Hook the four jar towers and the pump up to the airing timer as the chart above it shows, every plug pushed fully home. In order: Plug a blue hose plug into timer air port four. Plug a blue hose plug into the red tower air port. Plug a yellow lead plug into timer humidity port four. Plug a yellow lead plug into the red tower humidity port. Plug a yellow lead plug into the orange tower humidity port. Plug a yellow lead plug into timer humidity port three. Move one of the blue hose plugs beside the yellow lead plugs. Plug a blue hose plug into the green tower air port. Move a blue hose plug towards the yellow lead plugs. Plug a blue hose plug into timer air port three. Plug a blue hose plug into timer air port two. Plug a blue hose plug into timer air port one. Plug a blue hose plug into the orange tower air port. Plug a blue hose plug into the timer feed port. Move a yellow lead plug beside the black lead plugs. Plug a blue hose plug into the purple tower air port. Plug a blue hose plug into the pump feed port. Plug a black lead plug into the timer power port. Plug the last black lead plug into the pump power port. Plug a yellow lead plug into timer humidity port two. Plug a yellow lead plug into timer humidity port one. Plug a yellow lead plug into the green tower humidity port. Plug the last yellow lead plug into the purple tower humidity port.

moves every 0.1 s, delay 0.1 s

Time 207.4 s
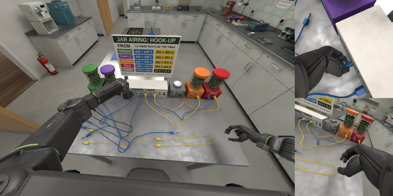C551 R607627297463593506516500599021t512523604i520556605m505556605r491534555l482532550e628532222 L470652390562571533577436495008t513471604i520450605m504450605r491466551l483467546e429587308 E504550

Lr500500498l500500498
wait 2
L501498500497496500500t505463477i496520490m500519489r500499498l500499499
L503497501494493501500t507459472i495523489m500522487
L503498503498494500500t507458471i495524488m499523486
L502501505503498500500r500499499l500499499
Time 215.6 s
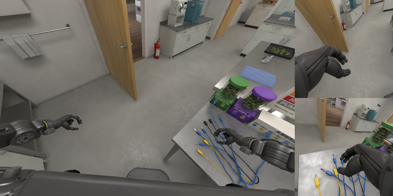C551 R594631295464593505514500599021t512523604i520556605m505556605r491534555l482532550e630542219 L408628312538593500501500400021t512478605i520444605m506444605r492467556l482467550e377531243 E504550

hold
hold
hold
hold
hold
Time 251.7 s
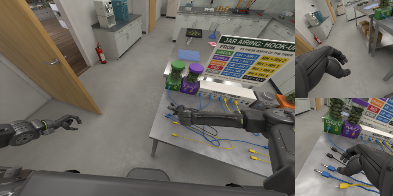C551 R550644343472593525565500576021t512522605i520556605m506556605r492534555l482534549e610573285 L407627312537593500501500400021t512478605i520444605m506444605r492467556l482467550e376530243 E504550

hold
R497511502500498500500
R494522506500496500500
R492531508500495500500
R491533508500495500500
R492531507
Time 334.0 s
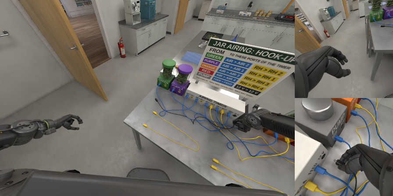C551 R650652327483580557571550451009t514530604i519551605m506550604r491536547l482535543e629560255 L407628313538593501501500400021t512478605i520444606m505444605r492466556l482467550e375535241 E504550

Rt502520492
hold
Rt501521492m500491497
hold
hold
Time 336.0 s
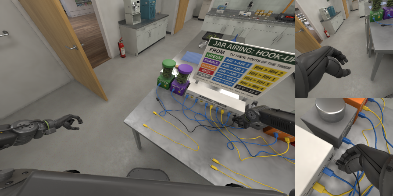C551 R652652332479581555573550454009t514530605i520551605m506551605r491536547l482535543e627561260 L407628313538593501501500400021t512478605i520444606m505444605r492466556l482467550e375535241 E504550

hold
hold
R501500499500499500500
R502500500
R503500501
R503499503
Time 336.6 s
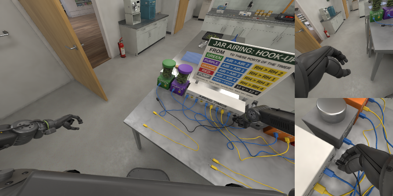C551 R653652333479581555574550455009t514530605i520551605m506551605r491536547l482535543e627561261 L407628313538593501501500400021t512478605i520444606m505444605r492466556l482467550e375535241 E504550

R504499505
R504499507
R504499505
hold
R501500502t503524489i498489496m498489494
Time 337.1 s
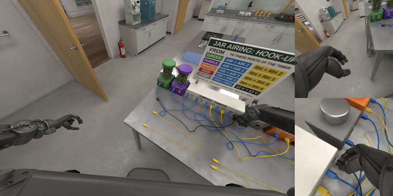C551 R654652335479581555574550455009t512530605i520551605m506551605r491536547l482535543e626562263 L408628313538593501501500400021t512478605i520444606m505444605r492466556l482467550e375535241 E504550

Rt504526487i498488495m498487493
Rt505529486i498487495m499486493
hold
Rt506533482i497484494m499484492
R499499504500502500500t509542471i496479490m498478487
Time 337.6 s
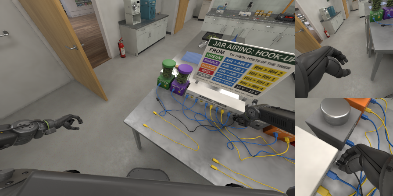C551 R655652335479581555574550455008t512530604i520551605m506551605r491536547l482535543e626562264 L408629313538593501501500400021t512478605i520444606m505444605r492466556l482467550e375535241 E504550

R499498506500505500500t509543469i496478489m499478486
R499499507501506500500t510544468i497477488m502478486
R500499508502505499500i497476488
R501500508502502499500
R503500509501500499500
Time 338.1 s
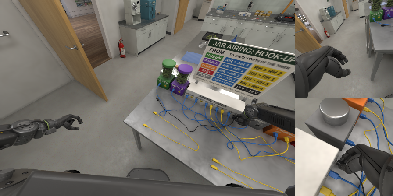C551 R654652337482581556571550451007t512531604i519551605m505550605r491536547l482535543e626563265 L408628313538593501501500400021t512478605i520444606m505444605r492466556l482467550e375535242 E504550

R504499510500499500500
R504498511499499501500
R502499509499500501500
R501500508501501500500
hold
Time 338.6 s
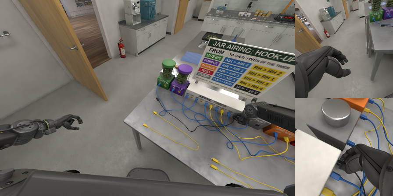C551 R655652338482581555571550450007t512531604i519551605m505551605r491536547l482535543e625563267 L408628313538593501501501400021t512478605i520444606m505444605r492466556l482467550e375535242 E504550

hold
Rt509542469
hold
hold
R500500504t504525488i498487495m500487494
R500500500t501500500i500499500m500499500
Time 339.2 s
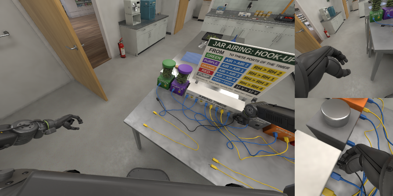C551 R656652338483581556571550450007t511532604i519551605m505551605r491536547l482535543e625563268 L408628314538593501501501400021t512478605i520444606m505444605r492466556l482467550e375535242 E504550

R500500499t500499500i500501500m500501500
R501498498t500498500i500501500
R502489492t501499500i500502500m500501500
R502476482t501498500i500502500m500502500
R498460467t501493500i500505499m500505499r500498502l500499503
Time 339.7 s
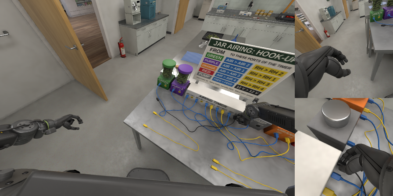C551 R655651337483581556571550450013t511529604i519554606m505554606r491536547l482535543e625562264 L407629313538593501501500400021t512478605i520444606m505444605r492466556l482467550e375535241 E504550

R487450459500499500500t501494500i500503499r500497503
R465452468499494498500i501501500m500502500r500499505l501498505
R442461486497488495500i501498500m500498500r500500503
R425475508496483492500r500500502l500500502
R416486524495480491500i500499500r500500502l500500501
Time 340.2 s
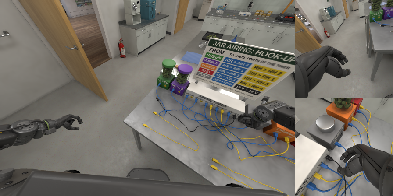C551 R645634326482582554576547455021t512523604i520557605m505557605r491534552l482533548e631555246 L407628313538593501501500400021t512478605i520444606m505444605r492466556l482467550e375535242 E504550

R413494532496478490500l500500502e492498542
R412497535496478490500r500500502e486499554
R412498535497478489500r500500502e481498560
R412498535498478489500e474499565
R412499535498478489500e467501567
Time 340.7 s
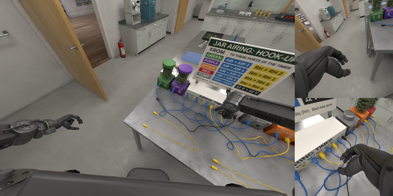C551 R611632338480588543592532477021t512523604i520556605m505556605r491534555l482533550e628555260 L407628313537593501501500400021t512478605i520444606m505444605r492466556l482467550e375534241 E504550

R412499535499478489500e460503567
R412499535500478489500e454502565
R412499535501478489500e448502562
R412499535501478489500e437496562
R412498535502478489500e434496555
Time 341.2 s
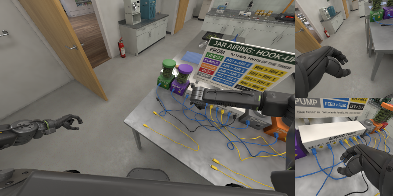C551 R577632353482592536598517505021t512523604i520556605m505556605r491534555l482533550e612555287 L408628313537593501501500400021t512478605i520444606m505444605r492466556l482467550e375534241 E504550

R414498534503478489500e431498548
R416499532503479490500e428498541
R428499527503482492500e433494532
R443499521503485494500
R465499513
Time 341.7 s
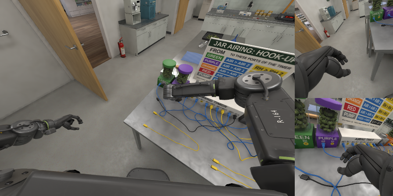C551 R545632366486593534595503532021t512523604i520556605m505556605r491534555l482533550e586555306 L408629313538593501501500400021t512478605i520444606m505444605r492466556l482467550e376535240 E504550

R483499507502495498500
R495499502
hold
hold
hold
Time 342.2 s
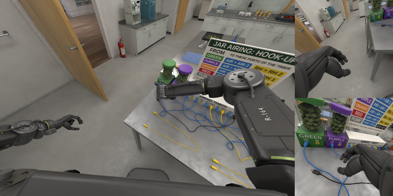C551 R538632369486593535592500538021t512523604i520556605m505556605r491534555l482533550e577554309 L408629313538593501501500400021t512478605i520444606m505444605r492466556l482467550e375535241 E504550

B501501500
B505508499
B512519498
B517528497
B516527497
B510517498
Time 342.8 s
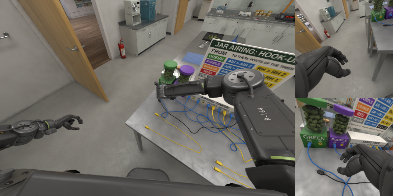C551 R537632369485592535592500538021t512523604i520556605m505556605r491534555l482533550e573555312 L407628314537593501501501400021t512478605i520444606m505444605r492466556l482467550e372535244 E504550

hold
hold
hold
hold
hold
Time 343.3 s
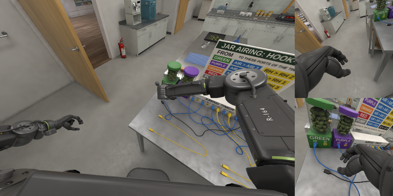C551 R538632368486592535592500538021t512523604i520556605m505556605r491534555l482533550e577554310 L408628313537593501501501400021t512478605i520444606m505444605r492466556l482467550e375534241 E504550

hold
hold
hold
hold
hold
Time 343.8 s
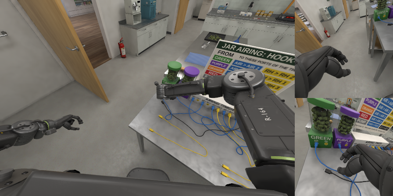C551 R538632368486593535592499538021t512523604i520556605m505556605r491534555l482533550e578554309 L408629313538593501501500400021t512478605i520444606m505444605r492466556l482467550e376535240 E504550

hold
hold
hold
R501512502
R500524506
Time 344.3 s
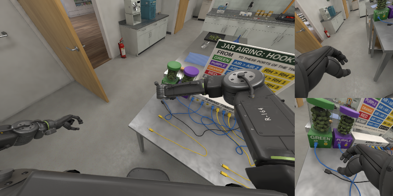C551 R538633368486593535592500538021t512523604i520556605m505556605r491534555l482533550e577554309 L408629313538593501501500400021t512478605i520444606m505444605r492466556l482467550e376535240 E504550

R499536509
R497538510
R498529507
hold
hold
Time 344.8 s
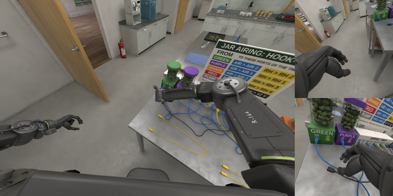C551 R537644372486593534592500538021t512523604i520556605m505556605r491534555l482533550e572563309 L408629313538593501501500400021t512478605i520444606m505444605r492466556l482467550e375535240 E504550

R501501499
hold
hold
hold
hold
R501499499
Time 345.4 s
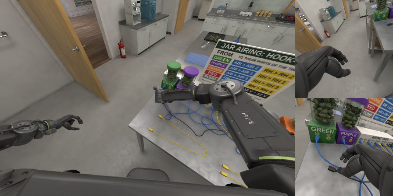C551 R537646372486593535592500538021t512523604i520556605m505556605r491534555l482533550e572565309 L408629313538593501501500400021t512478605i520444606m505444605r492466556l482467550e375535240 E504550

Re497496501
R502499499
hold
hold
hold
R499510502500498500500e497513498
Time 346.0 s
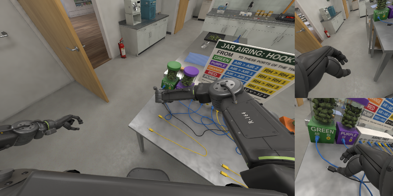C551 R537646372486593535592500538021t512523604i520556605m505556605r491534555l482533550e571564310 L408629313538593501501500400021t512478605i520444606m505444605r492466556l482467550e375535240 E504550

R496521506500497501500e494526496
R495531508500496501500e490536494
R495533509e487538492
R496531509500498500500
R497526508
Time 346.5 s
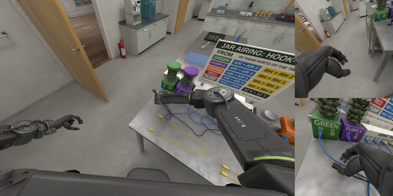C551 R535655375484593534591500541021t512523604i520556605m505556605r491534555l482533550e569572308 L408629313538593501501500400021t512478605i520444606m505444605r492466556l482467550e375535240 E504550

R498518505
hold
hold
Rt500502500i500498500m500500501
Rt500504500i500496500m500498501
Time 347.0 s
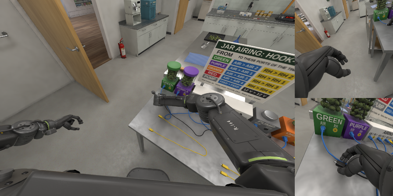C551 R535660378484593534591500542021t512523604i520556605m505555604r491534555l482533550e564579307 L408629313538593501501500400021t512478605i520444606m505444605r492466556l482467550e375535241 E504550

Ri500496500
R500503499t500503500i500495500m500500501
Rt500503500i500495500m500503501
R500503499t500503500i500495500
Rt501504499i499497499m500500501
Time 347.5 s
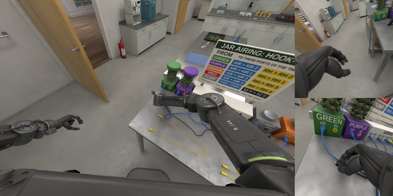C551 R535660378485593534591500542014t512527604i520551606m505555603r491534555l482533550e564579307 L408629313538593501501500400021t512478605i520444606m505444605r492466556l482467550e375535241 E504550

Rt502515495i498492497m500494499r500500498l501500498
Rt503525489i497487494m499489497
R500502499t504527488i497485494m499488497r500500498
Rm499489497r500500498l501500498e500505498
Rr500500498
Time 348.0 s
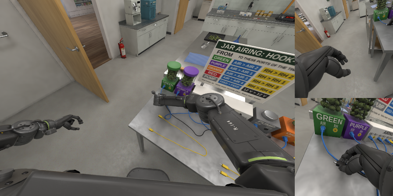C551 R535660378485593534591500542009t511530603i519550605m505552603r492534553l482533548e564579307 L408629313538593501501500400021t512478605i520444606m505444605r492466556l482467550e375535241 E504550

R500502499t504526488i498484494m500489496r500500498l500500498
Rm500488496r500500498l500500498
hold
R501497499t505527487i498483493r500500498l500500498
R501491499
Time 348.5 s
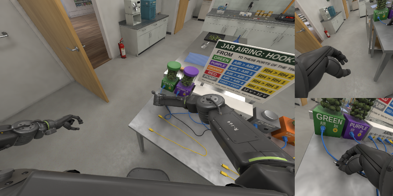C551 R535660378485593534591500542008t511530604i519550606m506552604r492534550l482533545e564580307 L408629313538593501501500400021t512478605i520444606m505444605r492466556l482467550e375535241 E504550

R501486499
R501483499m498488495r500501499l500501499
R501486498
hold
hold
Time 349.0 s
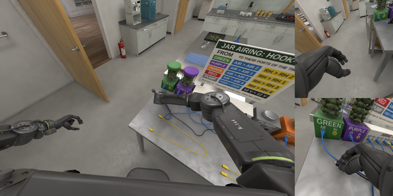C551 R535656377484593534591500542008t512530604i519550606m504552604r492534548l482534544e567577307 L408629313538593501501500400021t512478605i520444606m505444605r492466556l482467550e375535240 E504550

Rr500501499l500501499
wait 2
R492496492500495500500
R483492483500489500500
R473489472500481500500
R468488462500474500500
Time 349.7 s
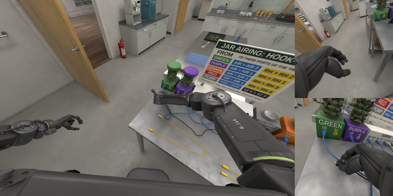C551 R534655376483593533590500544008t512530604i519550606m504551604r492535547l482535543e568576307 L408629313538593501501500400021t512478605i520444606m505444605r492466556l482467550e375535240 E504550

R469489447500466500500
R472489434500459500500e538483494
R481488422500456501500e547486488
R492486415499455501500e555488481
R509482415499459501500e563486473
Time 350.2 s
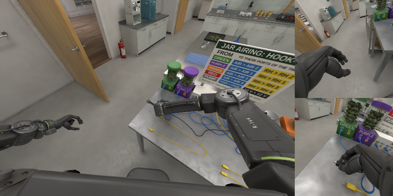C551 R521650356471593523560499580008t512530604i519550606m504552604r492535547l482535543e581571306 L408629313538593501501500400021t512478605i520444606m505444605r492466556l482467550e376535240 E504550

R526477421499465501500e570486462
R547472435499476501500e577482449
R563469449499486501500e580482433
R574467461e576478421
R580467468e569478407
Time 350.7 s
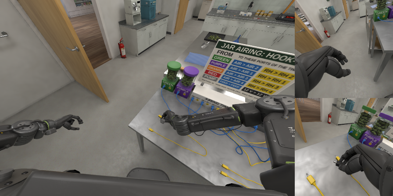C551 R531641327464593508522500598008t512530604i519550606m504552604r492535547l482535543e608565290 L408629313538593501501500400021t512478605i520444606m505444605r492466556l482467550e375535241 E504550

R583468472500502500500e559479397
R585470474500505500500
R586475475500512500500
R587481476500519500500
R588489477500527500500
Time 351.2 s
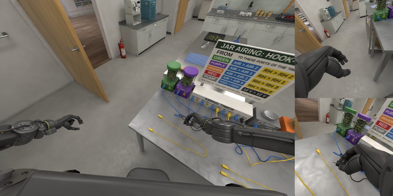C551 R563629316464593509524500597008t512530604i519550606m504552604r492535547l482535543e630557251 L408629313538593501501500400021t512478605i520444606m505444605r492466556l482467550e375535241 E504550

R589495477500533500500
R590498477500537500500
R590499478500539500500
R590500478500540499500
R590500479500541499500e490501465
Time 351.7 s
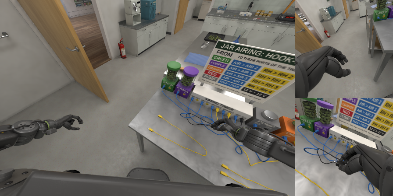C551 R598626308470593523562500578008t512530604i519550606m504552604r492535547l482535543e630554220 L408629313538593501501500400021t512478605i520444606m505444605r492466556l482467550e375535241 E504550

R589502479500541499500
R589504480500542499500
R588509483500544500500
R587514486500546499500
R585519490499548499500
